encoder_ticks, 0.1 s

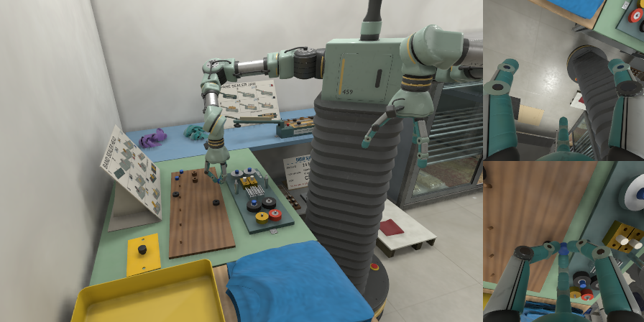R joints 78 79 -109 108 -123 73 75, 353 -470 95, 0 -1 -100, -46 89 0, 13, tips 0 -14 146, 13 7 146, -12 7 146. L joints 100 33 -84 113 -119 120 -50, 435 122 360, 0 0 -100, 0 -100 0, 142, tips 0 82 147, 71 -41 147, -71 -41 147. Torso joints 497. Base. Camera 1192 28 674, -80 -38 -46, -41 91 -4
2937,2952,805,3278,643,2876,2900,13,0,-14,146,13,7,146,-12,7,146,3180,2423,1091,3329,692,3411,1480,142,0,82,147,71,-41,147,-71,-41,147,497,0,0,2048

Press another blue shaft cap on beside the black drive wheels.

2925,2898,813,3373,570,2915,3019,0,0,-5,141,0,1,139,1,-1,139,3180,2423,1091,3329,692,3411,1480,142,0,82,147,71,-41,147,-71,-41,147,497,0,0,2048
